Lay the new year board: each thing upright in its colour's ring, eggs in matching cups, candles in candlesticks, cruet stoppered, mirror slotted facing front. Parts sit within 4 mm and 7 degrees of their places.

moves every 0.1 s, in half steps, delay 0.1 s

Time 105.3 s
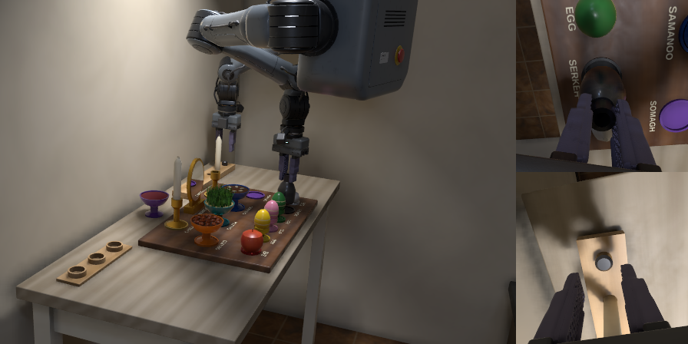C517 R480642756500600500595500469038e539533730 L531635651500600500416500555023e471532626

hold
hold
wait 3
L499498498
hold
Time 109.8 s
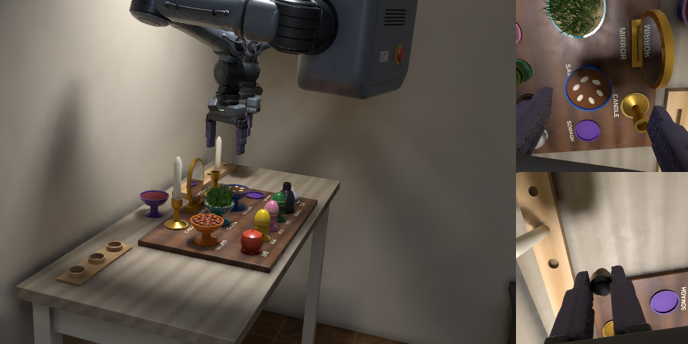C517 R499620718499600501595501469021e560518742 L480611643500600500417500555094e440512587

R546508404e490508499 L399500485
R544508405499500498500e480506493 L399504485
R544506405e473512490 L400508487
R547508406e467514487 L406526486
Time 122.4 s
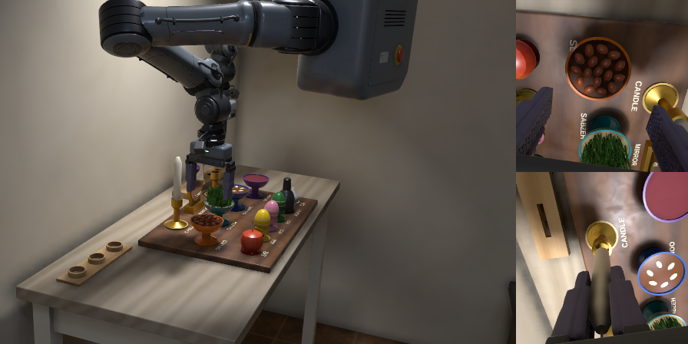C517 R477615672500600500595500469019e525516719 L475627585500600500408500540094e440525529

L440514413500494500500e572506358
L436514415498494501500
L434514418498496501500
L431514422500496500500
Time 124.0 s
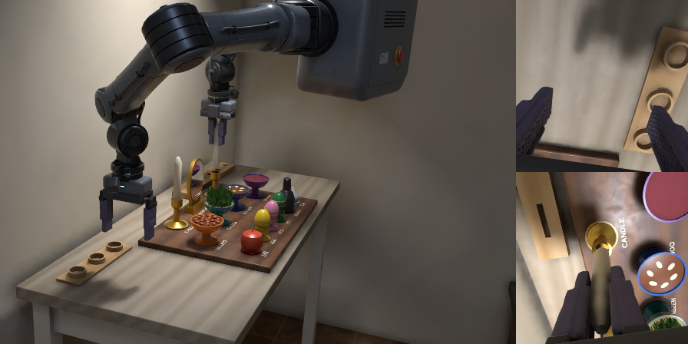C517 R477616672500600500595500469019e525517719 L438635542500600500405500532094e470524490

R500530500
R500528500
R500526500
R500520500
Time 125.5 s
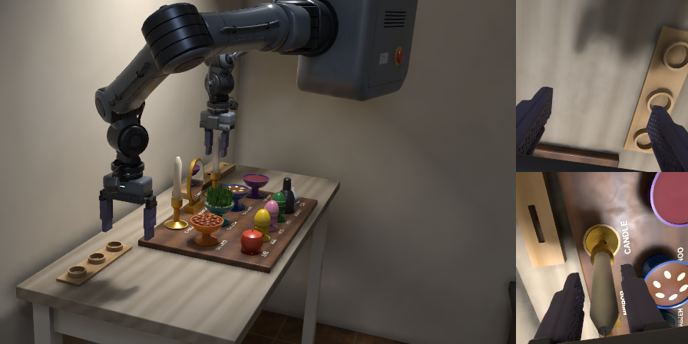C517 R477624672500600500595500469038e524522718 L438635542500600500405500532094e470523490

R500458500e504472507
R500448500e506468506
R500436504e507446505
R501420509e512426505
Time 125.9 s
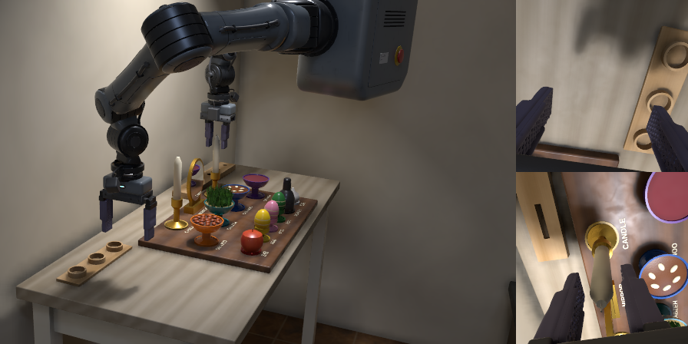C517 R478614672500600500595500469038e525513719 L438635542500600500405500532094e469523490

R509432532e526442517
R522468569e546474538
R530502591500500500500e561494552
R535518595e562506550
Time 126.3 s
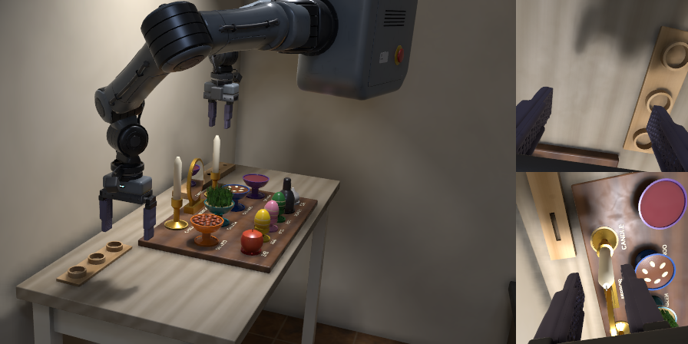C517 R481603683500600500595500469038e535505727 L438635542500600500405500532094e469523490

R538524593e565508548
R543528593e564508542
R548528590e567512540
R554528584e574520540
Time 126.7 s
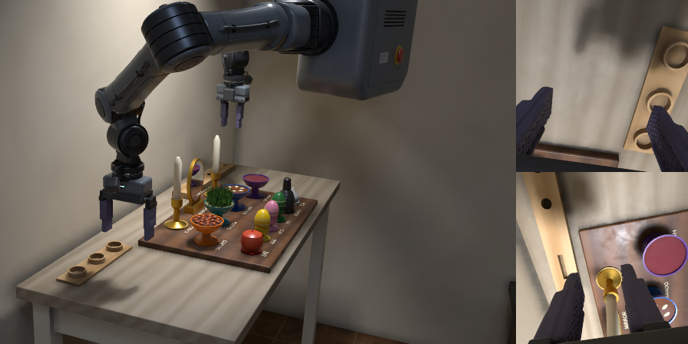C517 R490609704500600500595500469038e549507737 L438635542500600500405500532094e469523490

R560528579
R563528577
R568530573
R575530565
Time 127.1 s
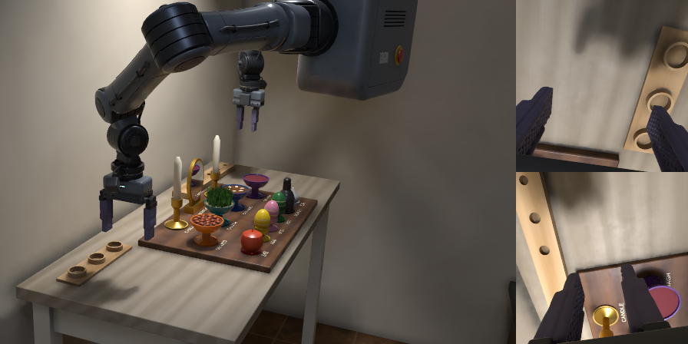C517 R503615721500600500595500469038e567512744 L438635542500600500405500532094e469523490

R580530558
R583530551
R589530545e595530507
R593530541e601530503
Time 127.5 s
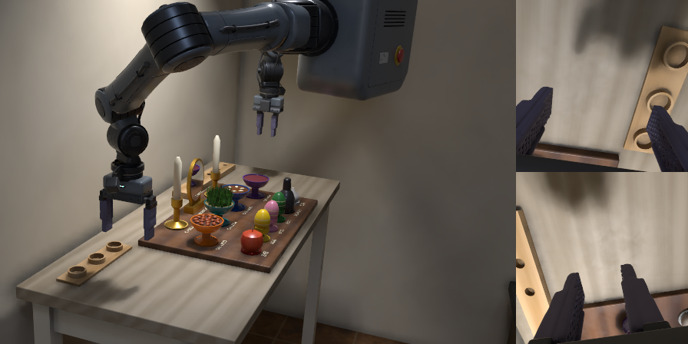C517 R521622734500600500595500469038e586517746 L438635542500600500405500532094e470523490

R596528534
R595528528
R597530520
R599528511
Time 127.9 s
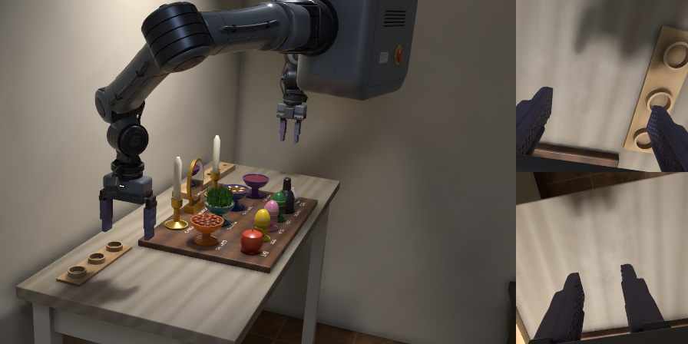C517 R542628741500600500595500469038e608521744 L438635542500600500405500532094e469523490

R597528508
R593526508
R576522507
R556516504
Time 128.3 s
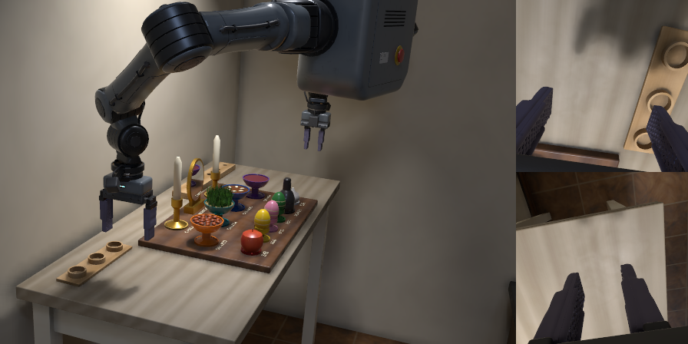C517 R563634743500600500595500469038e626523737 L438635542500600500405500532094e469523490

R532508502
hold
R501500502
hold
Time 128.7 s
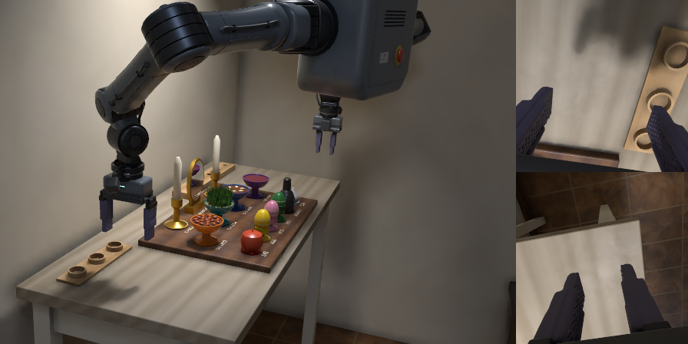C517 R569636743500600500595500469038e629523735 L438635542500600500405500532094e469523490

hold
L511498515500498500495
L524494533
L538492554
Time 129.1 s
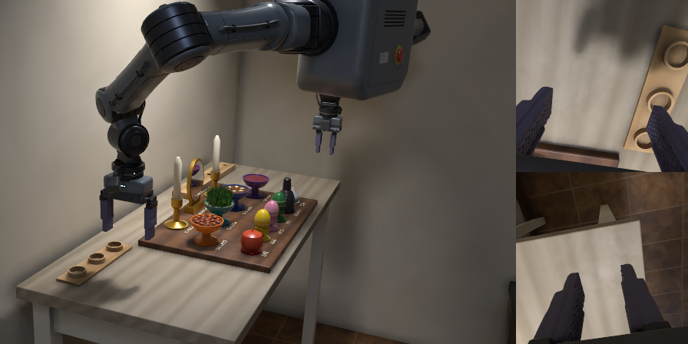C517 R569636743500600500595500469038e629523735 L440635544500600500405500531094e468523491

L552488569
L560486579
L562486582500502500495e446500550
L562486582
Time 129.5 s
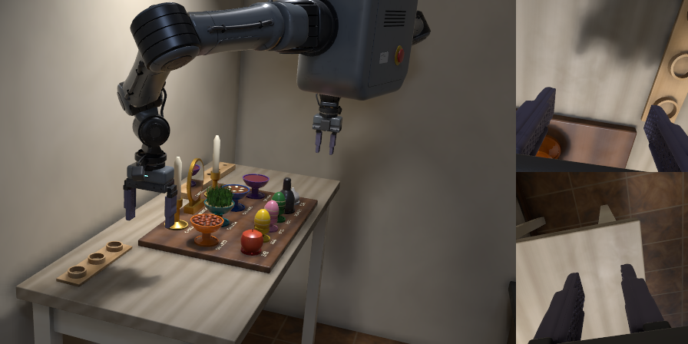C517 R569636743500600500595500469038e629523735 L452632559500600500405500531084e459524499

L564484578500500500495
L570486577
L570488577500500500495
L572488576e439510614
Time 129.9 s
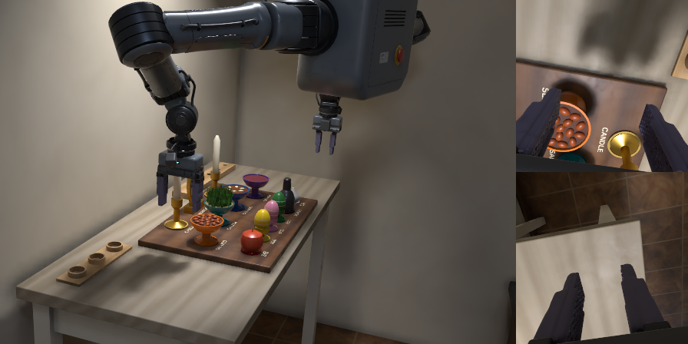C517 R569636743500600500595500469038e629523735 L466629577500600500405500531074e446526517

L574488575500500500495e446512629
L573488573e457514641
L576488571501498497495e473514643
L582490568e486514650
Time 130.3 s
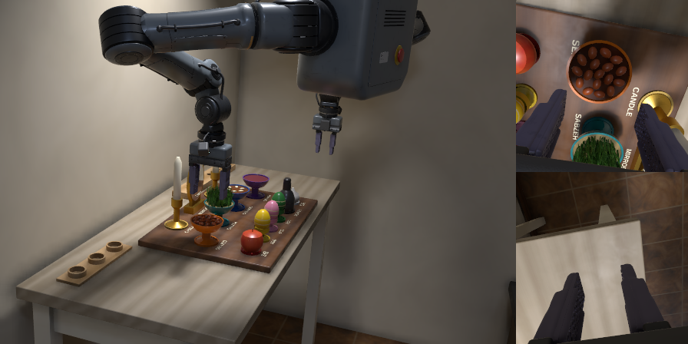C517 R569636743500600500595500469038e629524735 L483626593499600500405500531064e436529548

L585496562500500500495e500504667
L589504557e519504672
L589510550e538504663
L589520538e551518642
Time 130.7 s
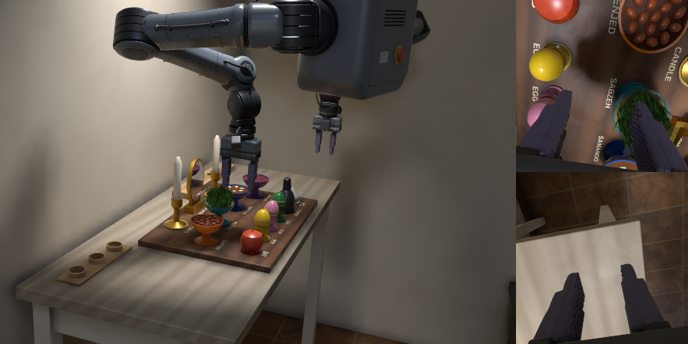C517 R569636743500600500595500469038e629523735 L502626607500600500405500531059e440531585

L582528529e556534611
L562528519
L539518512
L519508505
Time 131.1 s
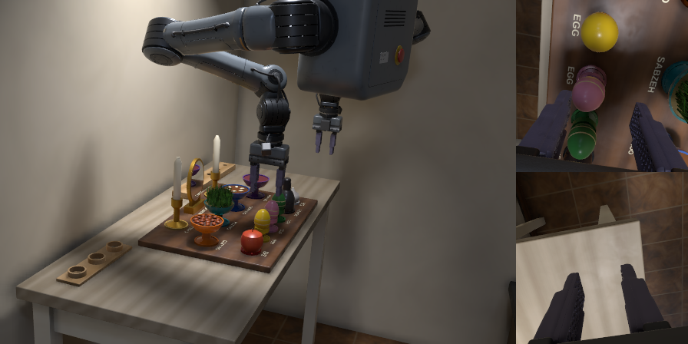C517 R569636743500600500595500469038e629523735 L517632612500600500405500531059e450537603

hold
hold
hold
L500516500
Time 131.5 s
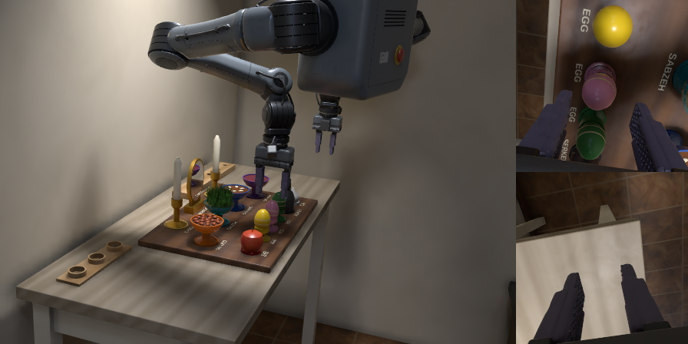C517 R569636743500600500595500469038e629523735 L519632613500600500405500531059e451538604

L500534500
L501548497
L499554498
L499546498
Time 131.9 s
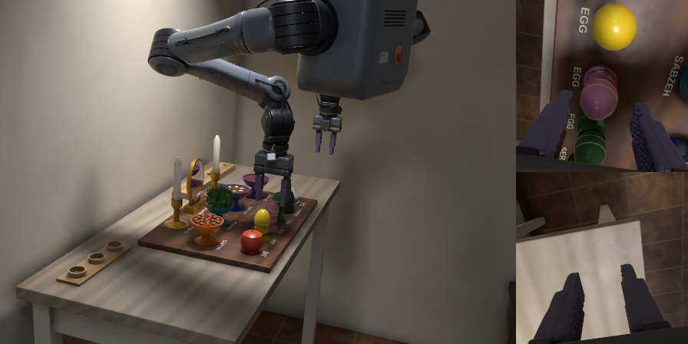C517 R569636743500600500595500469038e629523735 L519640612500600500405500531059e451545601

L500532500
L500516500
hold
hold
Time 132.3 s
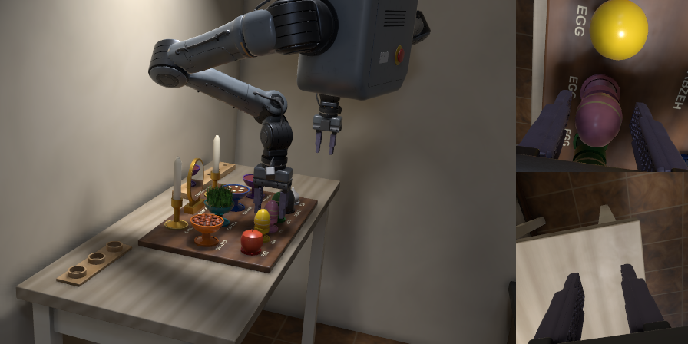C517 R569636743500600500595500469038e629523735 L519646612500600500405500531059e452548600

L500500500500500500495
hold
hold
hold
L500500500500500500495
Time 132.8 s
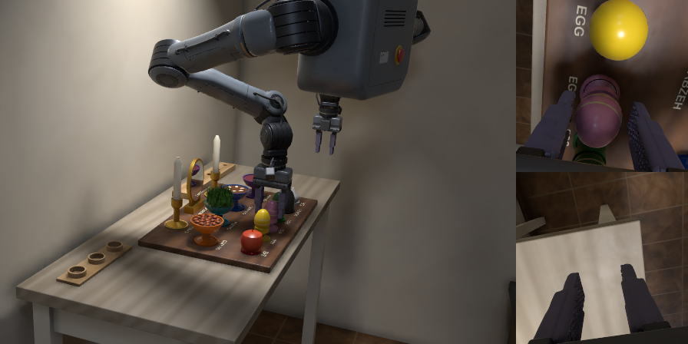C517 R569636743500600500595500469038e629523735 L519646612500600500405500531054e452548600

hold
L500500500500500500495
hold
L500500500500500500495
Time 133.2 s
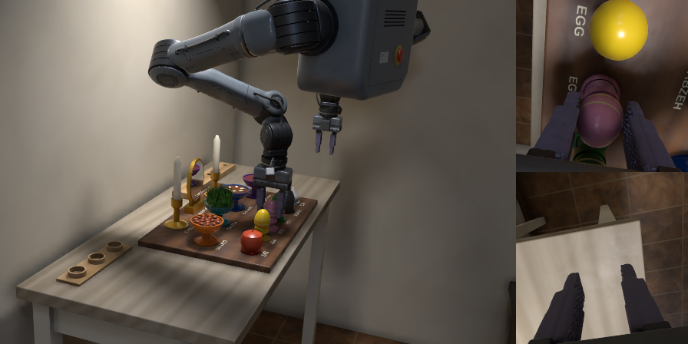C517 R569636743500600500595500469038e629523735 L519646612500600500405500531044e452548600

hold
L498500501500500500495
hold
L500498500
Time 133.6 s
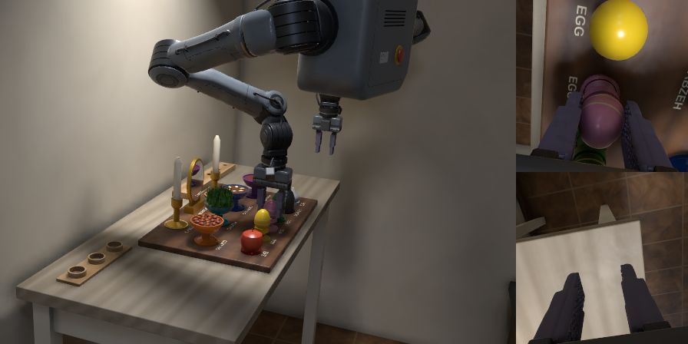C517 R569636743500600500595500469038e629523735 L519646612500600500405500531041e452548599

L501488502
L501478502
L500466500
L502464499e496472514
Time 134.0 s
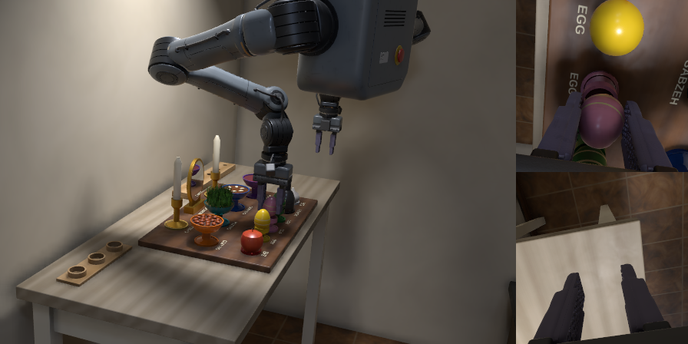C517 R569636743500600500595500469038e629523735 L519642613500600500405500531041e451545601

L503484501
L501508502
hold
hold
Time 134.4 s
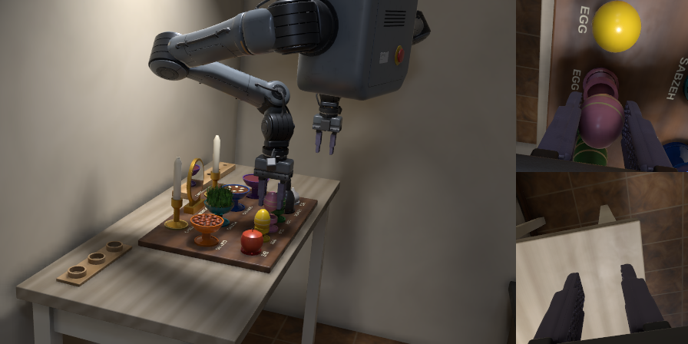C517 R569636743500600500595500469038e629523735 L519641613500600500405500531041e452544602

L500500500
hold
L500502500502500499500
L502504499504500495500
L502506499507500491500
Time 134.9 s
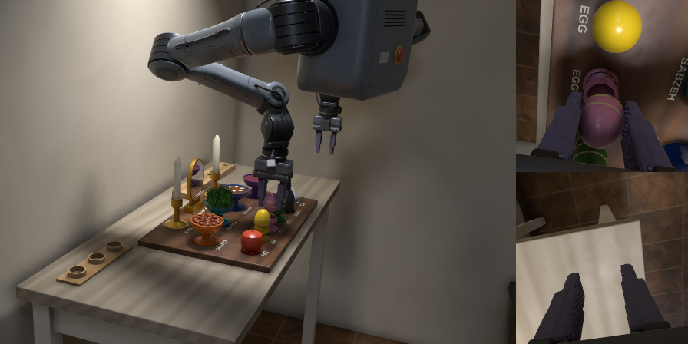C517 R569636743500600500595500469038e629523735 L519641613501600501405501531041e451545600

L503514501508500493500
L501520502507500496500
L500522500
L499520498
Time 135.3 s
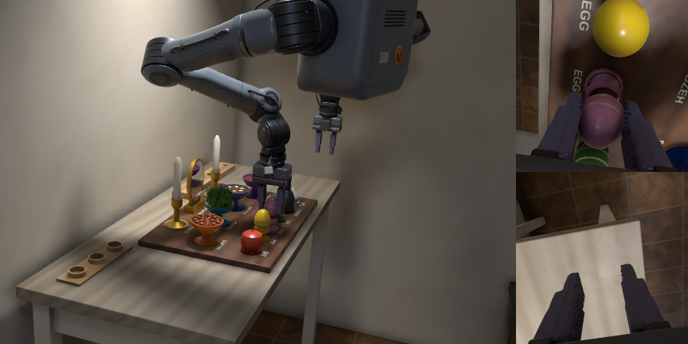C517 R569636743500600500595500469038e629523735 L519645613505600506405503531041e448548593

L500512500
hold
hold
L500502500500500500517
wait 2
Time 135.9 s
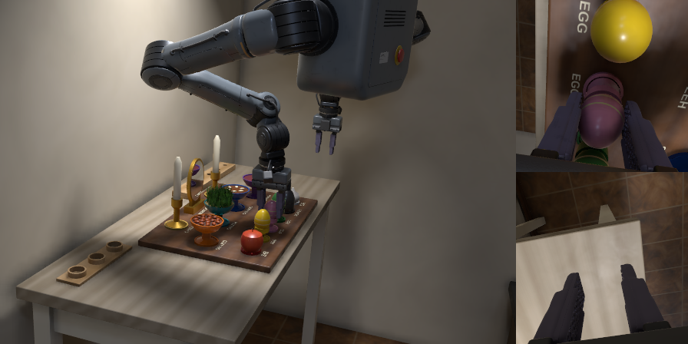C517 R569636743500600500595500469038e629523735 L519647612505600506405503531041e448549593

hold
hold
hold
L500492500
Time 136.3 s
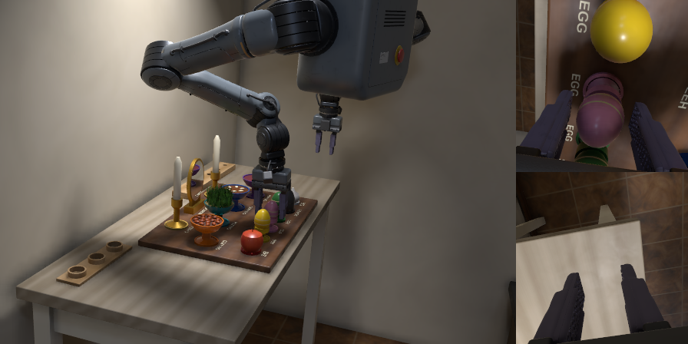C517 R569636743500600500595500469038e629523735 L519647613505600506405503531058e448549593

L500476500
L501460502
L501450502498500501500
L495440499495500503500e503452533
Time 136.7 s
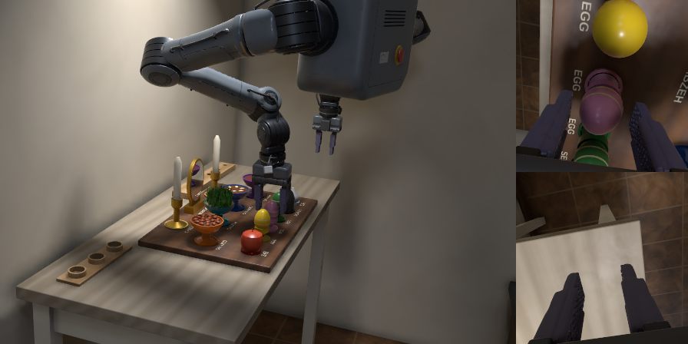C517 R569636743500600500595500469038e629523735 L519640613505600505405503531058e448544595

L485426497491500508500e505428548
L463424496492500510500e497400534
L437436495e472398477
L415456489e451424415
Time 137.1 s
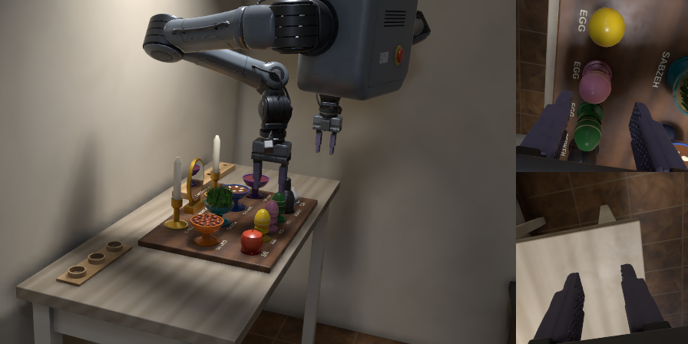C517 R569635743500600500595500469038e629523735 L514625612500600501405500531058e446525599

L406474481e446454376
L405486472e453478361
L408494461
L412498449498500501500
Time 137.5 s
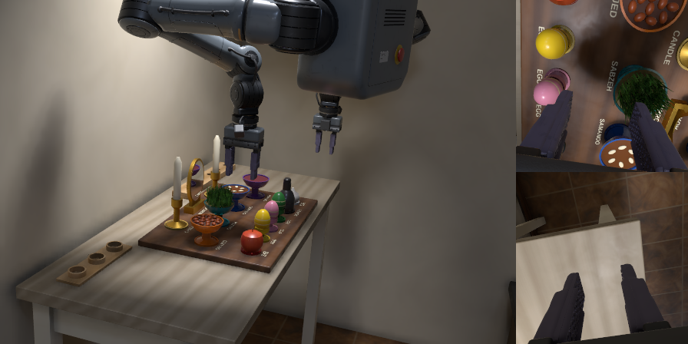C517 R569636743500600500595500469038e629524735 L493620607500600501405500531058e436518569

L416496443
L421500437
L427504431500500500500
L431512429e534520360
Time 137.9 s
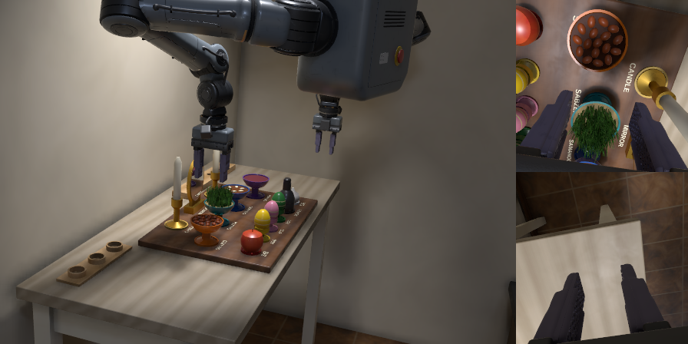C517 R569636743500600500595500469038e629524735 L475619594500600500405500531058e438516537

L434524427e547532371
L439534427
L442536425e556526402
L446532423
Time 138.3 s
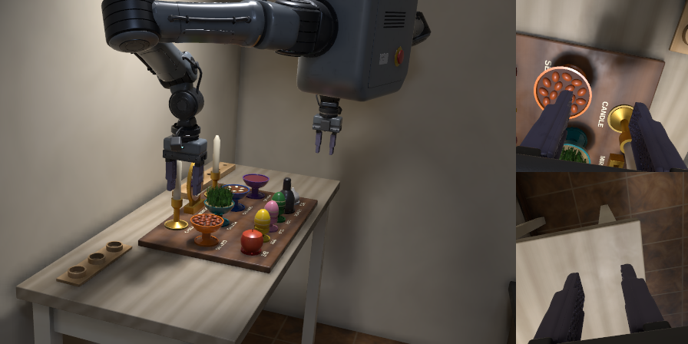C517 R569636743500600500595500469038e629524735 L461625578500600500405500531058e449522512

L449530416
L449526416500500500500
L451522415
L450520418
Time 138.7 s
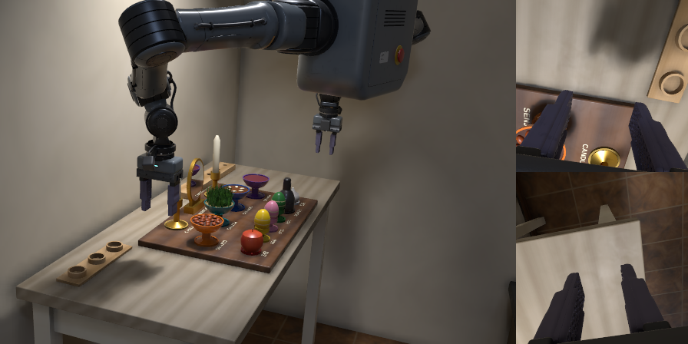C517 R569636743500600500595500469038e629523735 L449631560500600500405500531058e462523496

L454518421
L462516434
L474512455
L483506475
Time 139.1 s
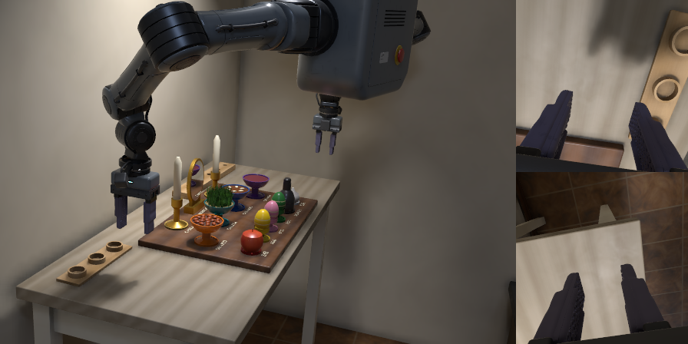C517 R569636743500600500595500469038e629523735 L440635544500600500405500531058e469523490

hold
L499500498
hold
hold
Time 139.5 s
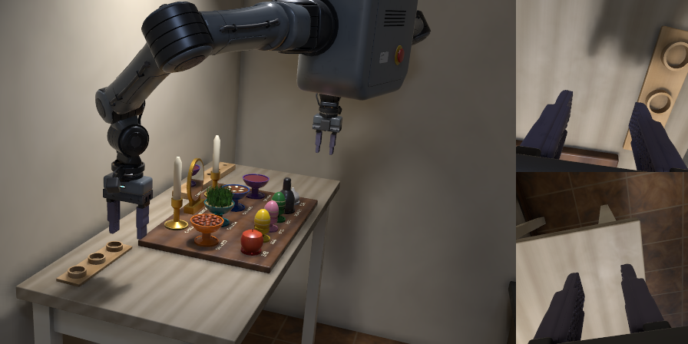C517 R569636743500600500595500469038e629523735 L438635542500600500405500531058e470523490

L513500511
L530498527
L547498544
R500500500 L561498557
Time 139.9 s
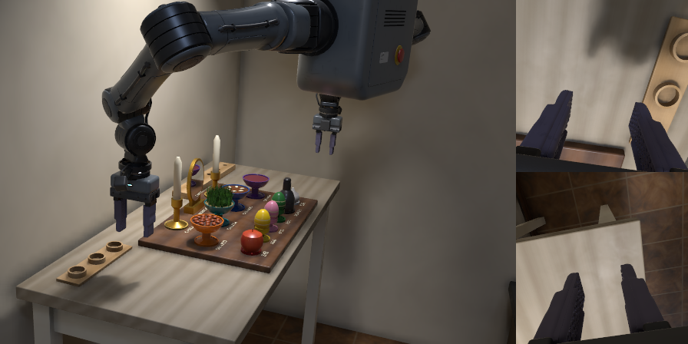C517 R569636743500600500595500469038e629523735 L444635547500600500405500531058e468523491

L572498564
L576498567
L576496567
L576496567
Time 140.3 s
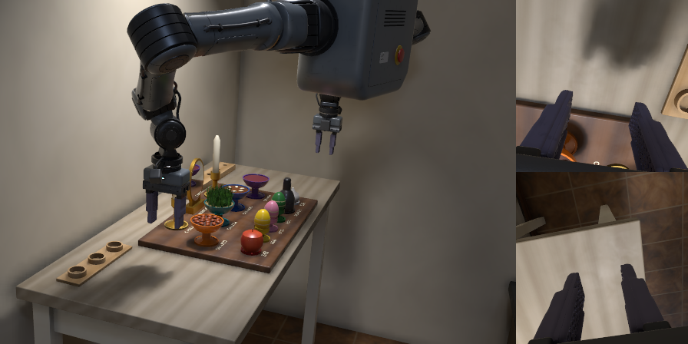C517 R569636743500600500595500469038e629523735 L461635562500600500405500531058e460526499

L574498568e439518575
L574498568e433518592
L574496568
L577496568
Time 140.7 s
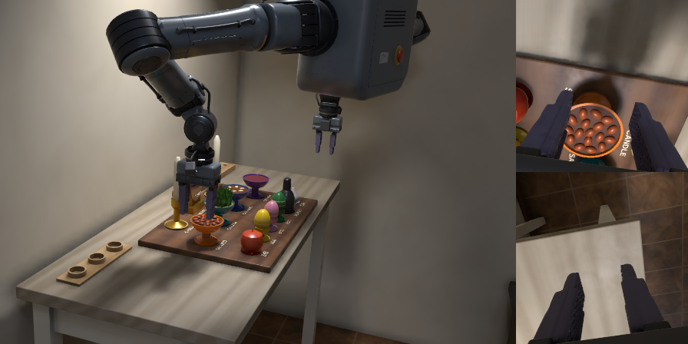C517 R569636743500600500595500469038e629523735 L478634577500600500405500531058e446530519

L575498569
L577498568
L577496568e477528671
L577496568e495522677
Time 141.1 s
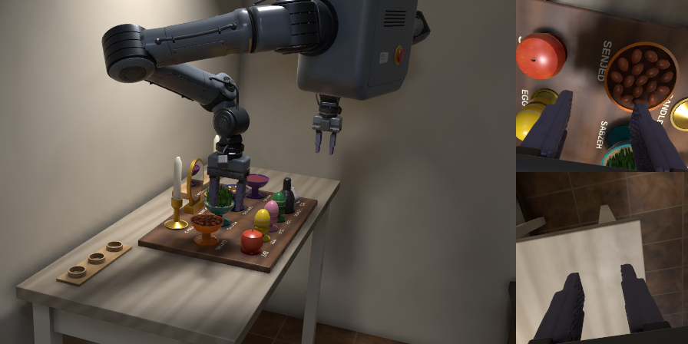C517 R569636743500600500595500469038e629523735 L495633592500600500405500531058e438538552

L575496569e513512677
L577498568e532494678
L571498565e546488658
L566498557e554482635
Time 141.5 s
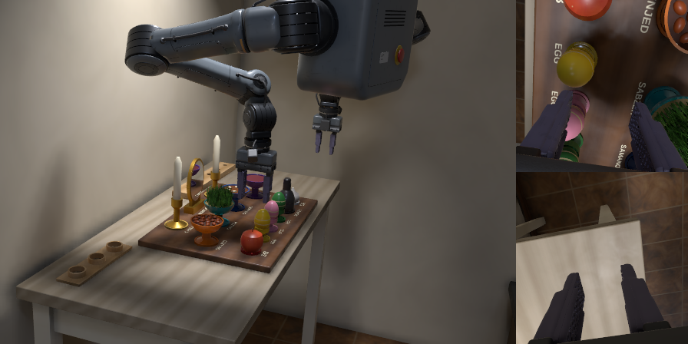C517 R569636743500600500595500469038e629523735 L511633607500600500405500531058e444539590

L550496542e546484594
L533498529e530496552
L515500514
L505500504
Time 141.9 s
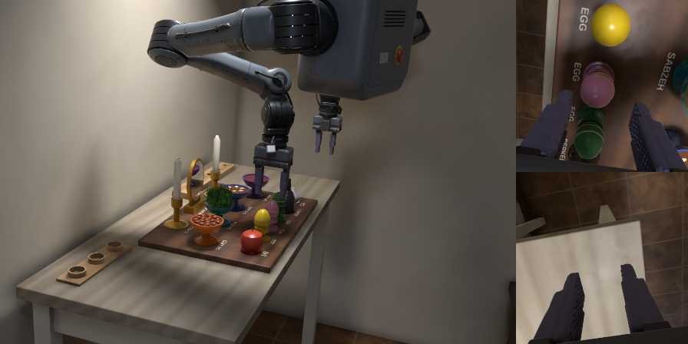C517 R569636743500600500595500469038e629524735 L519632614500600500405500531058e451537604

hold
hold
L502504496505500504500
L505510493510500508500
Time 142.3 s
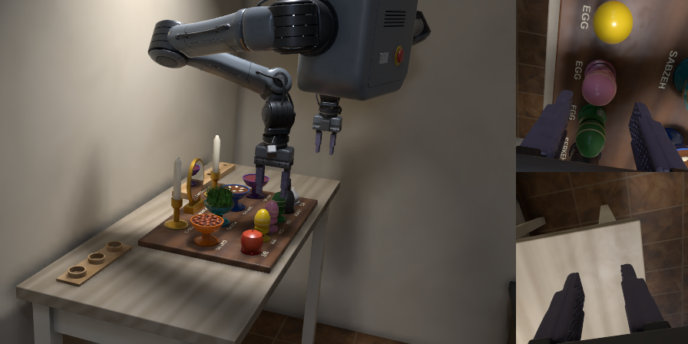C517 R569636743500600500595500469038e629524735 L519633613499600501405499531058e452538605

L507518491514500513500e534510543
L505526493515500514500e544516548
L502538499510500508500e528528521
L498550504
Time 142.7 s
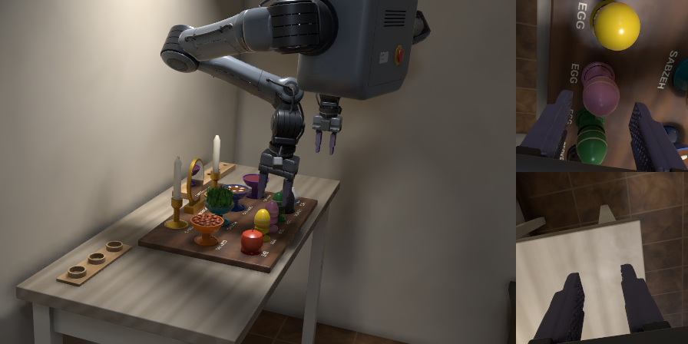C517 R569636743500600500595500469038e629523735 L520639612491599510405488530058e459542612

L495544503
L497530502
L498516501
hold
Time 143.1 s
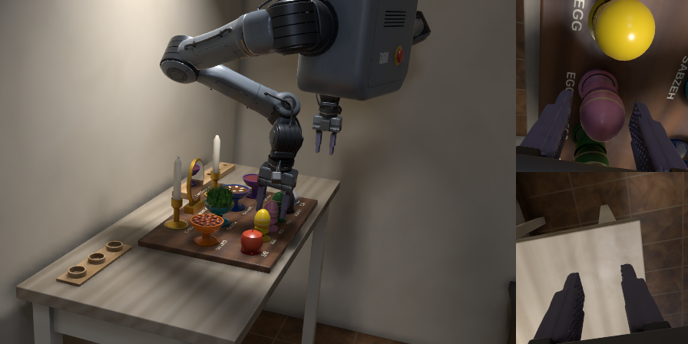C517 R569636743500600500595500469038e629524735 L519646613490599510405488530058e458547609

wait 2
L501500502500500500495
hold
L500500500
L500500500500500500495
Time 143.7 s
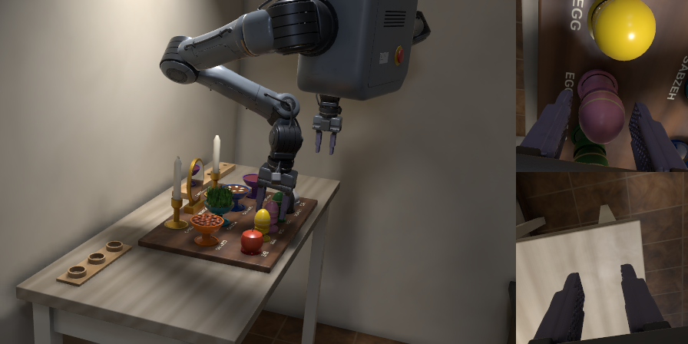C517 R569636743500600500595500469038e629524735 L519646613491599510405488530053e458547609

hold
L500500500500500500495
hold
L500500500500500500495
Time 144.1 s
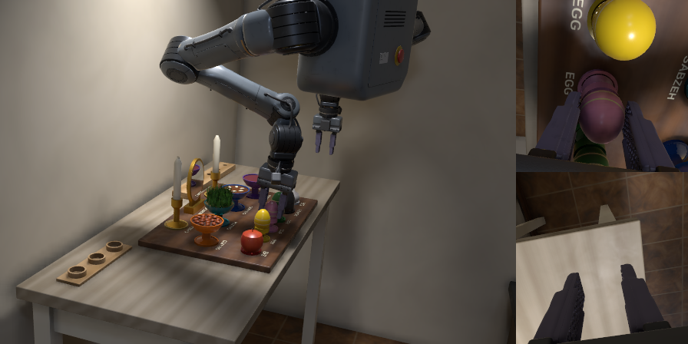C517 R569636743500600500595500469038e629524735 L519646613490599510405488530043e458547609

hold
hold
L500494500
L500488500499500498495
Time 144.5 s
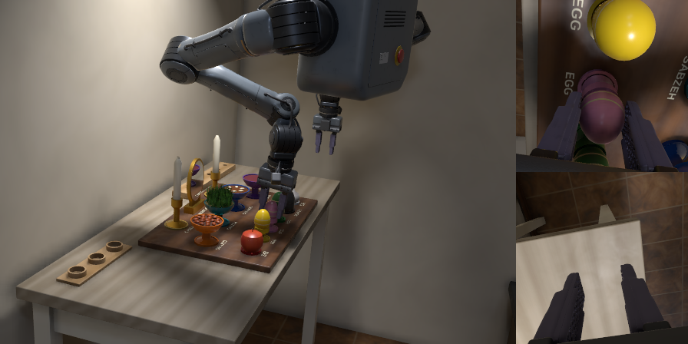C517 R569636743500600500595500469038e629524735 L519646613490599510405488530041e458546609

L499484498494500494500
L499484498488500491500
L501486497486500487500
L502490499488500488500
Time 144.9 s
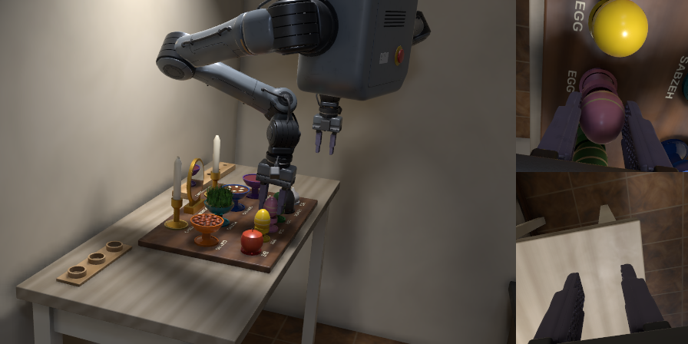C517 R569636743500600500595500469038e629524735 L519643613496600504405494531041e454543606

L500494500493502492500
hold
L500500500500500500500
L500500500
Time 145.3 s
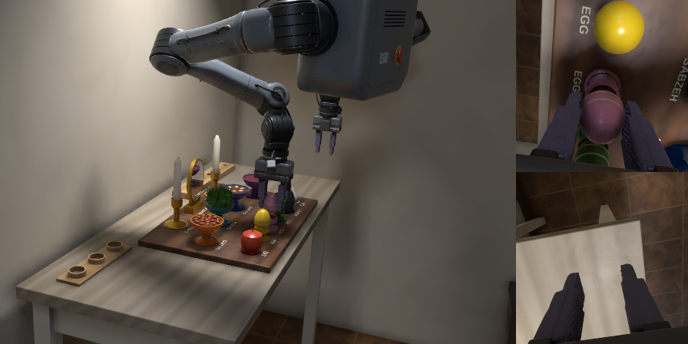C517 R569636743500600500595500469038e629524735 L519641612500600500405500531041e452542604

hold
L500506500
L499516503
L499522503
L498520501e505506501
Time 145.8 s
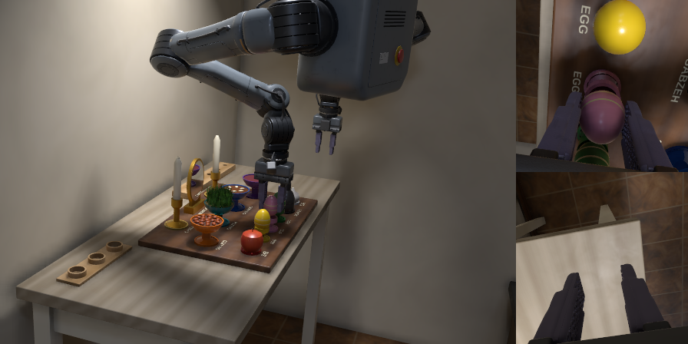C517 R569636743500600500595500469038e629524735 L519644613500600500405500531041e453544604

L500514500e506504503
L500506500
hold
hold
